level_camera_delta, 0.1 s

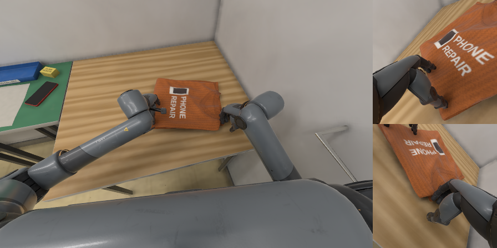R 179 538 311, 6 99 -14, -42 16 89, 35, tips 17 21 123, 26 72 125, 6 72 124, -15 72 121. L -145 543 380, -1 100 0, -2 0 -100, 91, tips 17 6 123, 29 -101 125, 6 -102 125, -18 -102 121. Base. Camera 564, 0 86 50, 100 0 0

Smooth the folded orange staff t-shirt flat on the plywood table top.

R500501501500500500501t500499500i500500500m500500500r500500500 L500504500501500500498t501498501i500499500m500500500r500500500 B500500500
